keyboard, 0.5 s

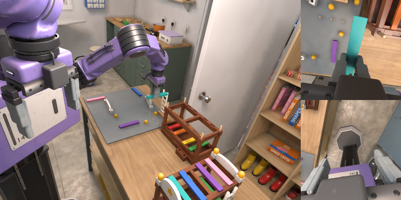R -168 249 306, 0 100 0, -50 0 -87, 94. L 76 553 916, 0 100 0, 49 0 -87, 21. Base. Camera 793, 5 54 84, 100 -10 0

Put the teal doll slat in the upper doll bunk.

L> d104 f11 s32 q1 x9
